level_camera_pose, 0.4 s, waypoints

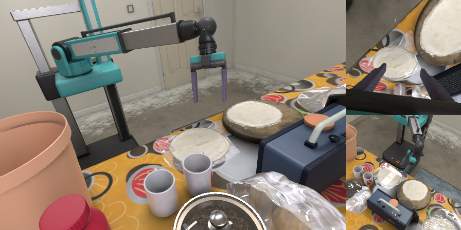R 99 354 714, -5 90 -42, 93 -10 -34, 99. Camera 1246, -6 50 87, 99 12 0
R525589428495590458593490466099

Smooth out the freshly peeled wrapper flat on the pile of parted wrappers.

R525582435500582442599493490099
